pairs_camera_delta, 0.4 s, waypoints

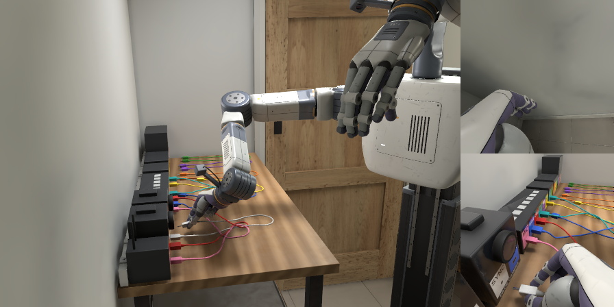R -116 198 1118, -57 81 16, -14 -28 95, 3, tips 15 32 125, 16 56 126, 7 45 63, -10 42 56, -22 42 51. L 202 -49 555, 3 96 29, 77 -20 61, 96, tips 15 12 123, 21 -106 124, 4 -106 125, -13 -107 122, -28 -104 102. Base. Camera 551, -2 -96 -29

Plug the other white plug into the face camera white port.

R: position x=-7 y=+2 z=-1 rotation rx=+0.0 ry=-0.2 rz=+0.0 grip=-3 thumb thumb_x=+1 thumb_y=+10 thumb_z=-2 index index_x=+2 index_y=-11 index_z=-4 middle middle_x=+0 middle_y=-1 middle_z=+0 ring ring_x=+0 ring_y=+0 ring_z=+0 little little_x=+1 little_y=+0 little_z=+0 | L: position x=+0 y=+0 z=+0 | base forward=+0 left=+0 turn_left=+0.0
